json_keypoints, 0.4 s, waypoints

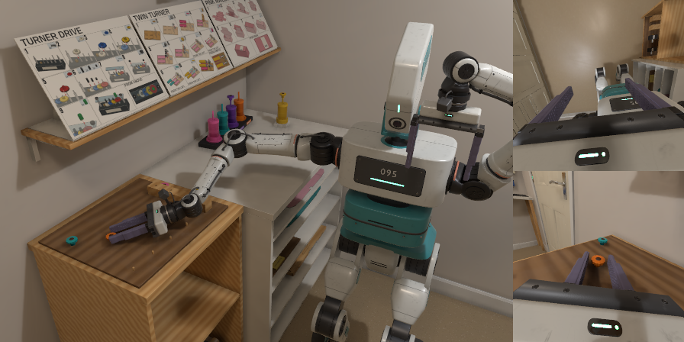R 561 -739 35, 64 -72 -26, -75 -67 0, 45. L 275 133 351, 0 0 -100, 0 -100 0, 128. Base. Camera 1354 172 876, -78 -40 -48, -46 89 0
{"right": {"points": [483.9, -652.1, 65.3, 585.6, -716.8, 34.6, 536.9, -760.3, 34.5]}, "left": {"points": [274.7, 133.3, 471.5, 274.6, 59.1, 351.6, 274.6, 207.1, 351.4]}, "base": [0.0, 0.0, 0.000]}

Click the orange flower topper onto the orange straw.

{"right": {"points": [483.9, -652.0, 65.2, 577.0, -724.3, 34.4, 545.5, -752.5, 34.3]}, "base": [-0.1, 0.0, 0.000]}
